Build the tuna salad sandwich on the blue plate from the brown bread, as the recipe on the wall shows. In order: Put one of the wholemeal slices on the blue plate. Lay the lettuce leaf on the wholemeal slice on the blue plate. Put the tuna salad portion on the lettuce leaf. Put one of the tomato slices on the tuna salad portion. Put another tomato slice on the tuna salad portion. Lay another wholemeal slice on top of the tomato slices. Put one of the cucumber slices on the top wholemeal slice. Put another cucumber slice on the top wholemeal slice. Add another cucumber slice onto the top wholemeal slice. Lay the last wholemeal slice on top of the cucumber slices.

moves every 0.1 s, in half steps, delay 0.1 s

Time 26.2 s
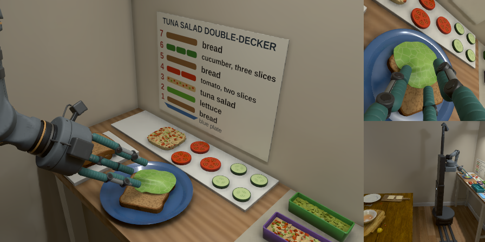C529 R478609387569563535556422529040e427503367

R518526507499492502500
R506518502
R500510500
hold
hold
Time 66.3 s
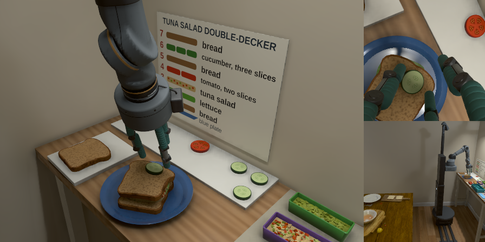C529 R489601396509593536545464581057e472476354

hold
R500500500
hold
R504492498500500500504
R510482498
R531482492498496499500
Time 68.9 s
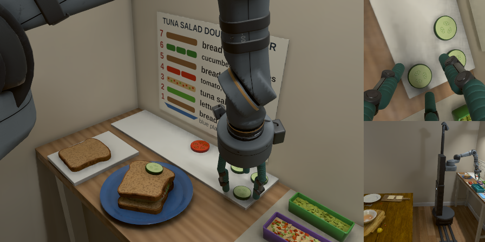C529 R537616387512593534532464588061e512491350

R504506514500500500500
R503502508
hold
R501502498
R500504497
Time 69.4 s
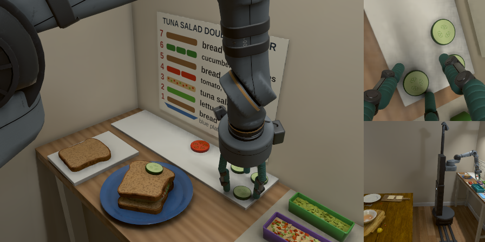C529 R537617389512593533532465588059e513492351

R500504497500500500487
hold
hold
hold
hold
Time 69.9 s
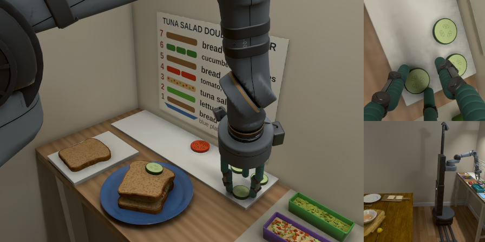C529 R537617389512594534532465588046e513492350

hold
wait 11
R502486501
R500466500
R494440500
R484426500
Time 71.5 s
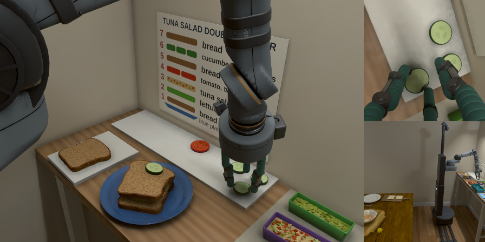C529 R537610389512593534532464588045e512485349

R452442501500494500500
R419466504500488500500
R398486507498486499500
R394500506498488499500e414494510
R395504504500488500500e417500507
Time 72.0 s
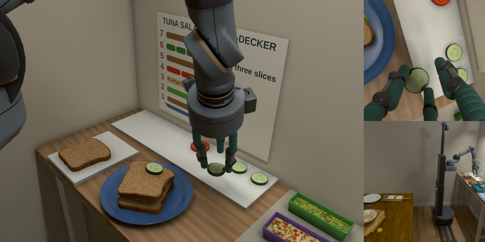C529 R519601390510593534524464590045e499476349

R397504503500486500500e421500505
R400504503499486502500
R398506504499488502500
R403504505500488500500
R410502503498488499500
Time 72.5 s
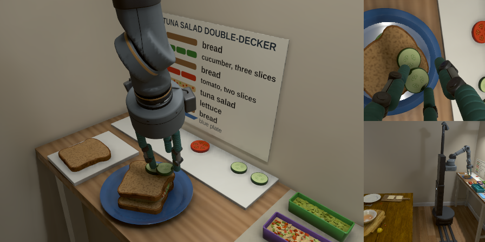C529 R488602391505593536512464592045e474476351

R433502500498492499500
R459502501500494500500
R482502503
hold
hold
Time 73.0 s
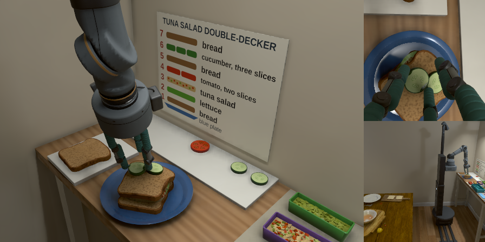C529 R478602391504593536507464593045e465476351

R498500499
hold
hold
hold
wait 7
R501504490500500503500
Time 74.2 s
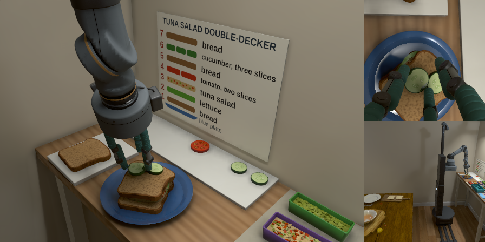C529 R478602391504593536507464593045e466476351

R500510482
R501514487
R500516494499500502510
R499510502
R500504506
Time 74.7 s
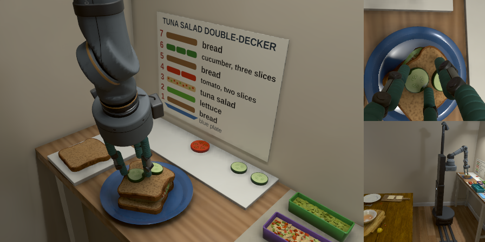C529 R478605388502593535508464593048e468478351

hold
hold
hold
hold
hold
R503482500
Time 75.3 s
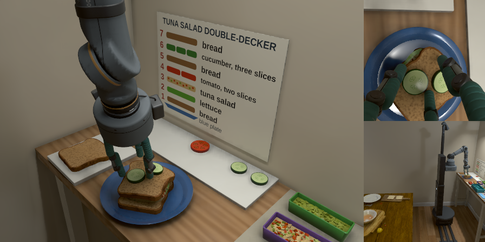C529 R478605389502594535508465593055e468479352

R509464502
R536462510503496500500
R566472518504492498500
R590486525504490501500
R598496530506488502500
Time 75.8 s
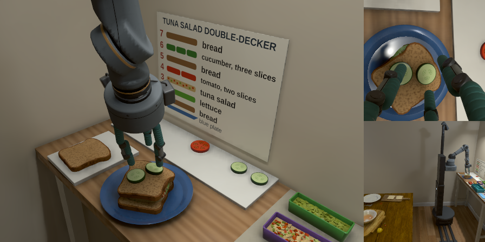C529 R488597392502593537504463593055e479472351

R601500530507488501500
R600498529508488499500
R600496529508488499500
R600500529506488500500
R598510530506488500500
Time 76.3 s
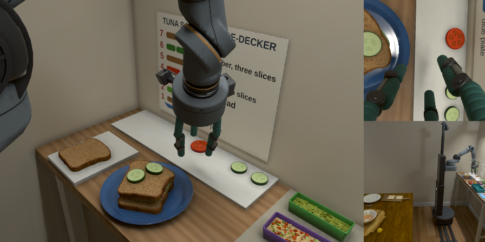C529 R515597400497591542494458590055e505477351

R594524529506490500500
R580542524506494500500
R560556520
R538550514503498500500
R523536510
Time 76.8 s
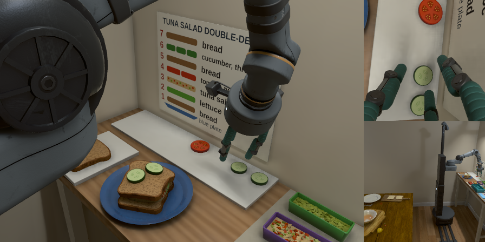C529 R536608406493589544488455589055e521492351

R510518506
hold
hold
hold
R500510503
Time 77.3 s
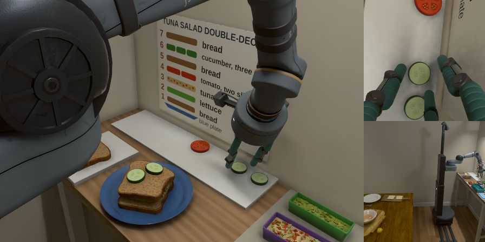C529 R538611407494589545487454588055e522495351

R500520506
R501522508
R502518510500500500497
R500512516
R497506519
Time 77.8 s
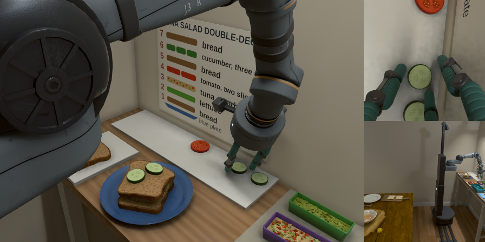C529 R538616409493589545487454588055e522500352

R497502516
R500502506500500500492
R501502498
hold
R500502497
